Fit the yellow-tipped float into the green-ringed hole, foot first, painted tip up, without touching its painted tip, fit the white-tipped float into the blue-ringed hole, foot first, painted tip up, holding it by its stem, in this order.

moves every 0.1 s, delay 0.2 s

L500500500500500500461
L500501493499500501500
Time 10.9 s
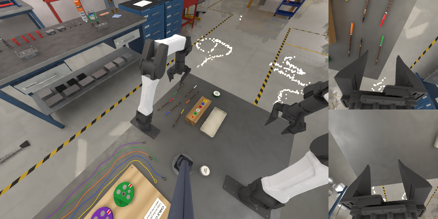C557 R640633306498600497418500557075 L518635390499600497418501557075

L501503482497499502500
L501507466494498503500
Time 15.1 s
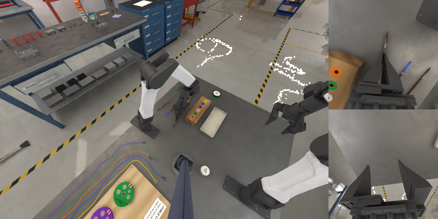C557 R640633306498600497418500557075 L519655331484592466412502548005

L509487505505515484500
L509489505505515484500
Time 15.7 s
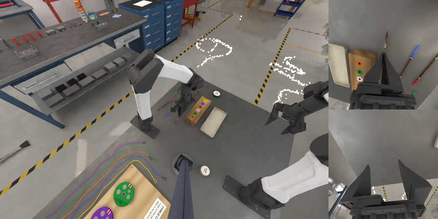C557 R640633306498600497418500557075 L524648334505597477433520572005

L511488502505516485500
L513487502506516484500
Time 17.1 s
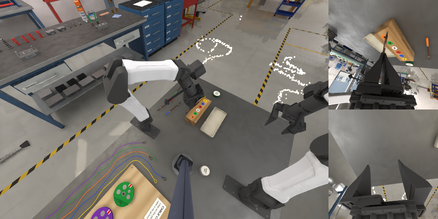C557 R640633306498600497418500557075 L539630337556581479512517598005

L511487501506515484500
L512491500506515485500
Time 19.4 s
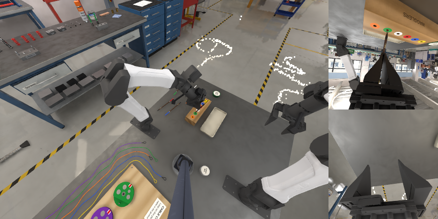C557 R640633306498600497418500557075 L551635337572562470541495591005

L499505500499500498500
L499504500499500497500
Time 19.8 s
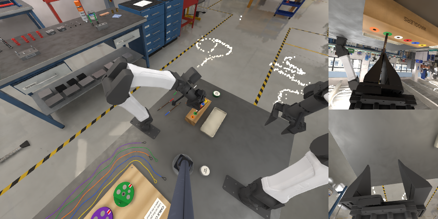C557 R640633306498600497418500557075 L551637338574561470541495591005

hold
hold
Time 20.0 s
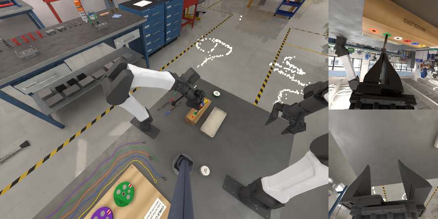C557 R640633306498600497418500557075 L551637338574560470541495591005

hold
L498499501498500495500
L497500503496500491500
L494501503494500487500
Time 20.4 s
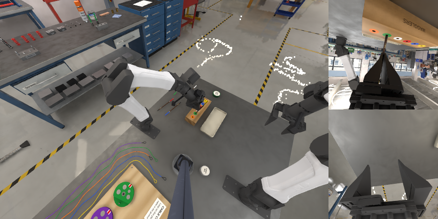C557 R640633306498600497418500557075 L551637338575559470541495591005

L494502503494500486500
L494505502495500488500
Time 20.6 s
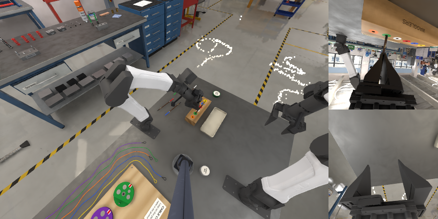C557 R640633306498600497418500557075 L550638339579552468540496592005

L496509502496500492500
L496512501498500496500
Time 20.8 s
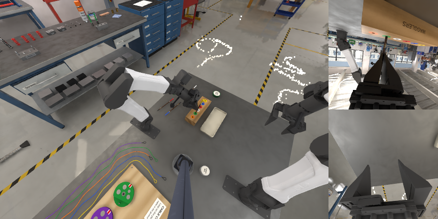C557 R640633306498600497418500557075 L549638339583544466540495592005

L497513501
L497514501
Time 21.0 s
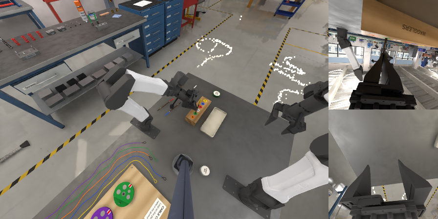C557 R640633306498600497418500557075 L549640339585540465540495591005

L498514500
L498511500499499501500
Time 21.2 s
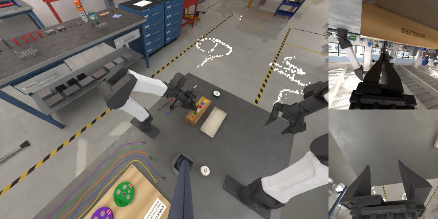C557 R640633306498600497418500557075 L549641339585539465540495591005

hold
hold
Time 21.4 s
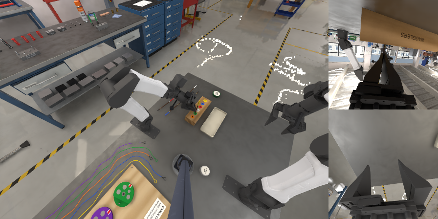C557 R640633306498600497418500557075 L549643339585539465540495591005

L500500500500500500500
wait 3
L500500500500500500515
hold
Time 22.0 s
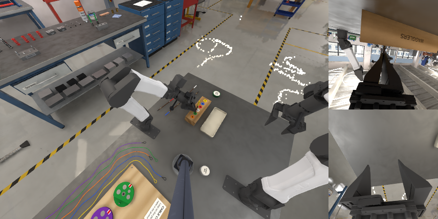C557 R640633306498600497418500557075 L549643339585539465540495592005

hold
hold
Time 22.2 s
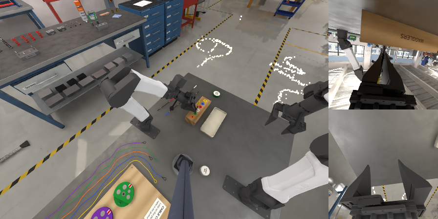C557 R640633306498600497418500557075 L549643339585539465540495591020

L499500501
L495499502500500501500
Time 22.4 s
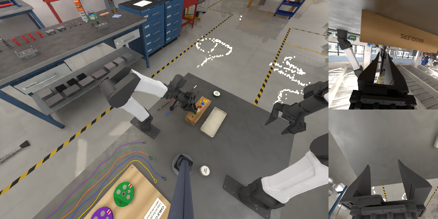C557 R640633306498600497418500557075 L549643339585539465540495591020

L489496504
L485490507501500502500
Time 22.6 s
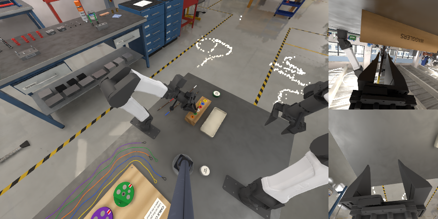C557 R640633306498600497418500557075 L549643339585539465540495592020

L484485509502499502500
L483481509502500504500
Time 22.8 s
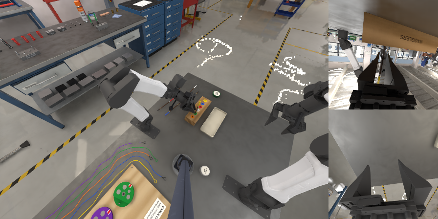C557 R640633306498600497418500557075 L546643340585540465540496592020

L482481508502500505500
L484483505502501505500
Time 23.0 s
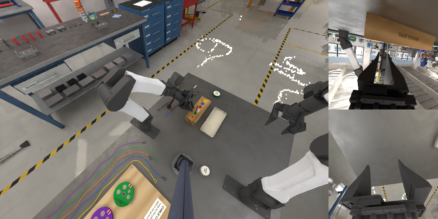C557 R640633306498600497418500557075 L543640342584542466539496592020

L489486502502501504500
L494491501
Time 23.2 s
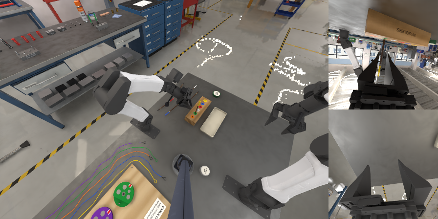C557 R640633306498600497418500557075 L539637343582546467539496592020

hold
hold
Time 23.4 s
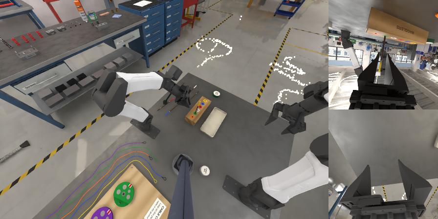C557 R640633306498600497418500557075 L538635343581548466540497591020

hold
L502499508500496504516
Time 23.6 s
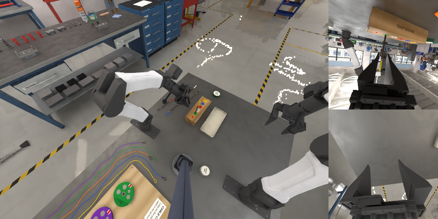C557 R640633306498600497418500557075 L537634343580549466541497591020

L504500515498492508500
L505502522496488513500
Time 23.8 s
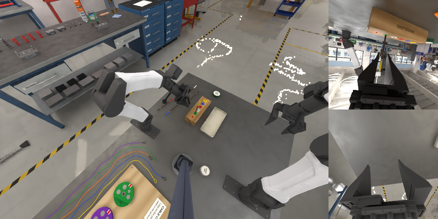C557 R640633306498600497418500557075 L537634344580550467540497592031

L505505524495487515500
L505507525496486516500
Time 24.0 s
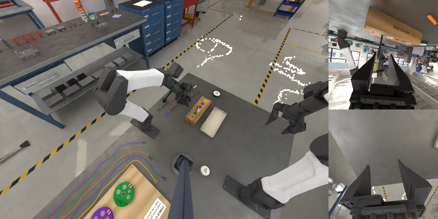C557 R640633306498600497418500557075 L538634348579555471533502594036

L505507524496486516500
L504507523496485516500
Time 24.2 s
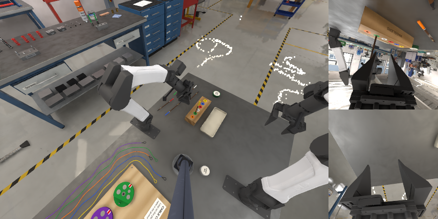C557 R640633306498600497418500557075 L539636352575562476524508597036

L504508523496485516500
L504508523496485516500
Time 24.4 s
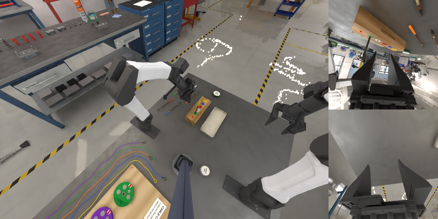C557 R640633306498600497418500557075 L540637357570569481514513598036

L505506522496485515500
L505506522496485515500
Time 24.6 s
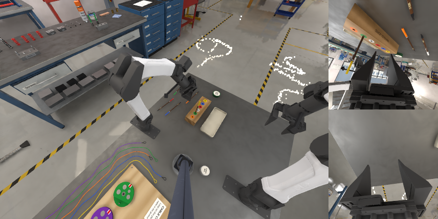C557 R640633306498600497418500557075 L540639361564576486503516599036

L505506522496485515500
L505507523496485516500
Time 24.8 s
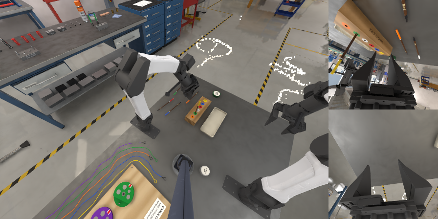C557 R640633306498600497418500557075 L541640365558581490491518598036

L505507524496484516500
L505507523496484516500
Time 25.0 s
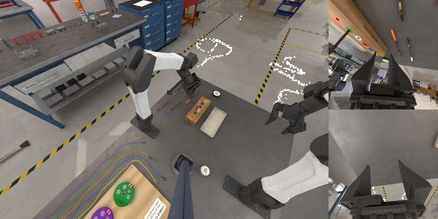C557 R640633306498600497418500557075 L542641369550586493480520596036

L505508522496485516500
L503509521496485516500
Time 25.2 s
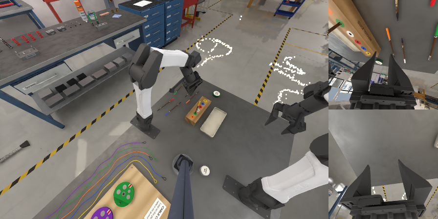C557 R640633306498600497418500557075 L543642373542591495468519593036

L503509521497485516500
L503509519497485516500
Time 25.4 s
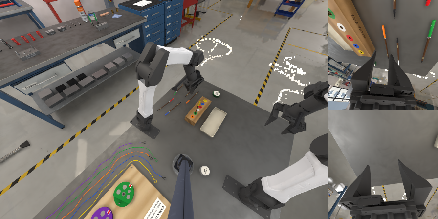C557 R640633306498600497418500557075 L544643378533594497457518589036

L503509518497485515500
L503507516497485515500
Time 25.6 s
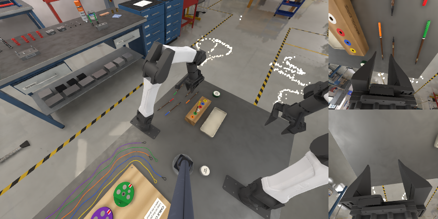C557 R640633306498600497418500557075 L544645382521598498445514582036

L502506515497485515500
L501509513497485515500
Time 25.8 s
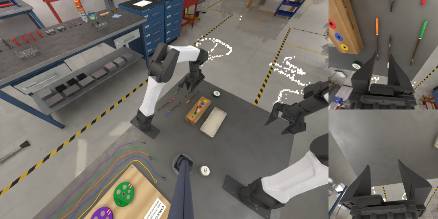C557 R640633306498600497418500557075 L545646385512599497436510576036

L499513509497486515500
L498516505497490511500
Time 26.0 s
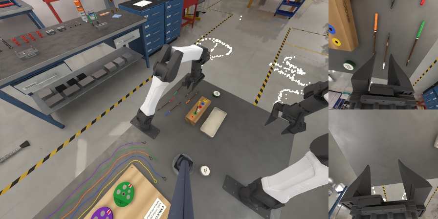C557 R640633306498600497418500557075 L545647387505600497430506571036

L497516503498493507500
L498511500
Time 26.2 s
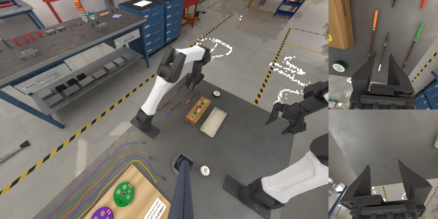C557 R640633306498600497418500557075 L545650388497600494425501566036

hold
hold
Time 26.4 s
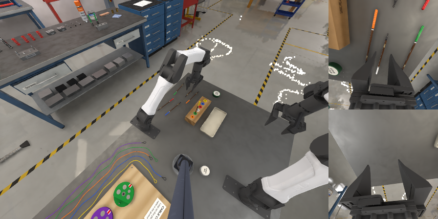C557 R640633306498600497418500557075 L545652388495600494423500564036

hold
hold
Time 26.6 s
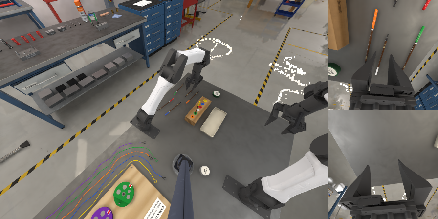C557 R640633306498600497418500557075 L545652388495600494423500564036

L501509500499503501488
L502515500499505502500
L500517501500505502500
L501514501500504501500
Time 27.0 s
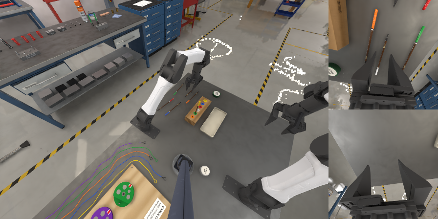C557 R640633306498600497418500557075 L545653388495600493425500566024

L501512500
L501512500
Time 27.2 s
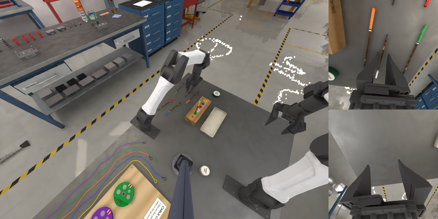C557 R640633306498600497418500557075 L545656388494600494426500568024

L500512499
L500512499
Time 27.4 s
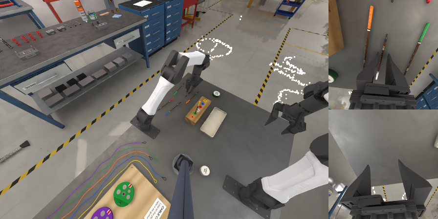C557 R640633306498600497418500557075 L545658388494600494427500568024

hold
hold
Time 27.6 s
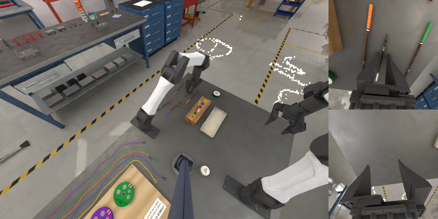C557 R640633306498600497418500557075 L545659389494600494427500568024

L499510498499501501476
hold
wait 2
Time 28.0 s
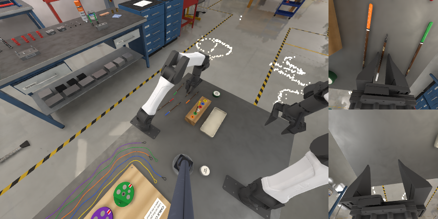C557 R640633306498600497418500557075 L545659389493600494427499569013

hold
hold
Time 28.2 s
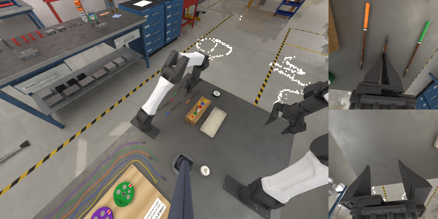C557 R640633306498600497418500557075 L545659389493600495427499569005

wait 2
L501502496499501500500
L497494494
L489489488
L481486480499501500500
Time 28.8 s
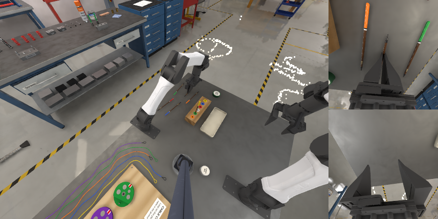C557 R640633306498600497418500557075 L544658389492600494427498569005

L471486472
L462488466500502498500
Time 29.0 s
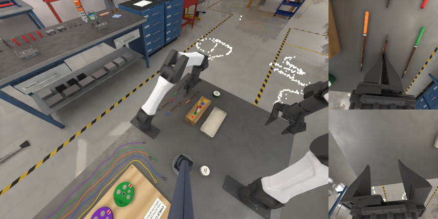C557 R640633306498600497418500557075 L539656384491599493428498569005

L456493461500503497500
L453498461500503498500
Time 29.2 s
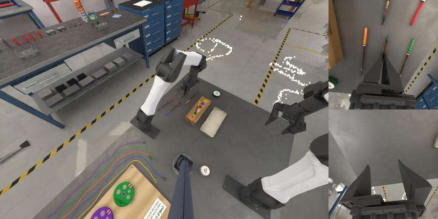C557 R640633306498600497418500557075 L533654380492599493428499569006

L457503466500502499500
L465506472500502500500
